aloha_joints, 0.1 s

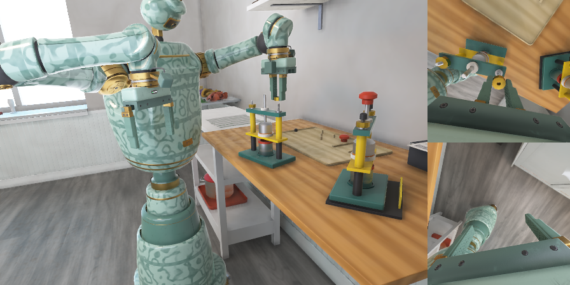R joints 136 81 -119 134 -116 113 -165, 327 -335 1080, 1 0 -100, 0 -100 0, 110. L joints 111 24 -93 91 141 -113 -9, 485 87 1118, 0 0 -100, 92 -40 0, 26. Torso joints 351. Base. Camera 811 -784 1241, -54 79 -28, 83 55 -7
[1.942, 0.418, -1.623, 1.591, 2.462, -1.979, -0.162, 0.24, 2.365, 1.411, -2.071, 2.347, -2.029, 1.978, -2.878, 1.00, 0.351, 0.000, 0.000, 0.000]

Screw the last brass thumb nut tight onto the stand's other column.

[1.931, 0.424, -1.624, 1.595, 2.448, -1.972, -0.167, 0.15, 2.365, 1.411, -2.071, 2.347, -2.029, 1.978, -2.878, 1.00, 0.351, 0.000, 0.000, 0.000]
